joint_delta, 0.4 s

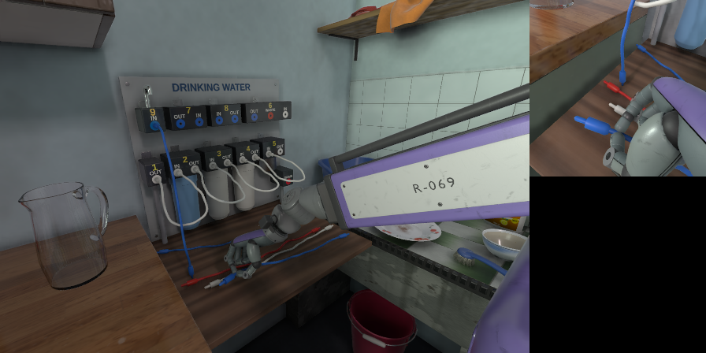R joints -2 64 11 49 -42 -31, 562 148 58, -17 49 -86, 97 22 -6, 0, tips 18 40 103, 19 55 104, 7 32 69, -8 28 64, -17 31 56. Torso joints 708. Base. Camera 128 370 462, 77 -56 -31, -60 -80 -3

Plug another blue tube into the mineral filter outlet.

R510559496456432727500t502513492i503486489m500500501r500501499l500500501
